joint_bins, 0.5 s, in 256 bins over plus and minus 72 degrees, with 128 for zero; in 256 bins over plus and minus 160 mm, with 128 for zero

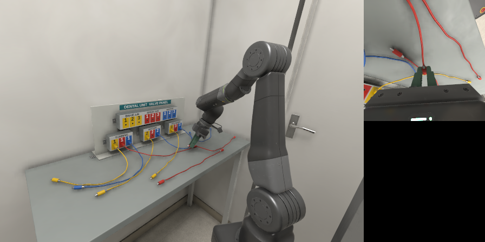R joints -12 26 89 28 59 -83, 511 129 904, 6 42 -91, -99 15 1, 11. Torso joints 345. Base. Camera -253 387 1298, 92 -23 -31, -22 -97 8

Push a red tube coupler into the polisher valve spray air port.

126 136 115 120 118 168 1 128 128 128 128
